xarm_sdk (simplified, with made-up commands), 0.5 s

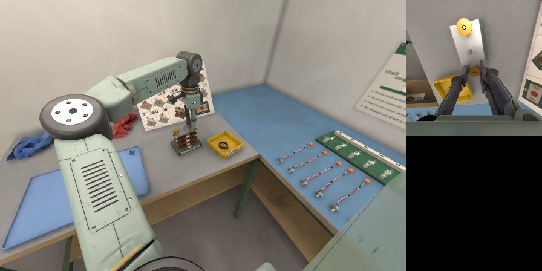R 723 -284 921, 0 0 -100, 98 -18 0, 24. Base. Camera 228 -44 1318, 65 -39 -65, -52 -86 0
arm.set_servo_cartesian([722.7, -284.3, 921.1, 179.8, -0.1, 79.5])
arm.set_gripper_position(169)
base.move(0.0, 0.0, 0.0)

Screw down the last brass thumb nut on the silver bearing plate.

arm.set_servo_cartesian([722.6, -283.9, 921.0, 180.0, -0.2, 13.3])
arm.set_gripper_position(65)
base.move(-0.1, 0.0, 0.0)
